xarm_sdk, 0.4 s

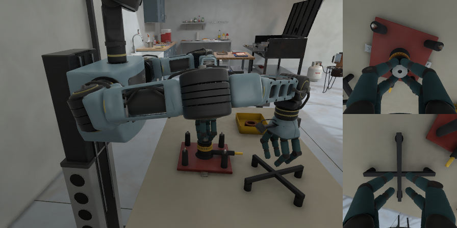R 564 -97 95, 0 0 -100, -42 91 0, 24, tips 19 -20 131, 19 20 131, -19 20 131, -19 -19 131. L 347 24 88, -1 0 -100, -27 96 0, 2, tips 19 8 129, 19 -10 129, -19 -9 129, -19 10 129. Base. Camera 328 -699 474, -13 92 -38, 99 13 -2
right.set_servo_cartesian([563.8, -97.0, 94.7, 179.9, 0.0, -155.0])
right.set_gripper_position(180)
right.move_thumb(18.8, -20.2, 131.1)
right.move_index(18.6, 19.6, 130.8)
right.move_middle(-18.6, 19.9, 130.9)
right.move_ring(-18.6, -19.4, 130.7)
left.set_servo_cartesian([347.0, 24.1, 88.4, 179.7, -0.4, -164.4])
left.set_gripper_position(14)
left.move_thumb(19.1, 8.4, 129.0)
left.move_index(18.6, -9.7, 129.4)
left.move_middle(-18.6, -9.3, 128.8)
left.move_ring(-18.6, 9.7, 129.3)
base.move(0.0, 0.0, 0.0)

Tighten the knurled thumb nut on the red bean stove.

right.set_servo_cartesian([563.7, -96.8, 94.6, 179.9, -0.1, -155.0])
right.set_gripper_position(183)
right.move_thumb(18.8, -20.4, 131.2)
right.move_index(18.6, 20.0, 130.9)
right.move_middle(-18.6, 20.2, 131.0)
right.move_ring(-18.6, -19.8, 130.8)
left.set_servo_cartesian([347.0, 24.8, 89.1, 179.7, -0.4, -166.0])
left.set_gripper_position(101)
left.move_thumb(19.0, 17.2, 130.6)
left.move_index(18.6, -16.2, 130.3)
left.move_middle(-18.6, -16.5, 130.5)
left.move_ring(-18.6, 16.6, 130.4)
base.move(0.1, 0.1, 0.0)
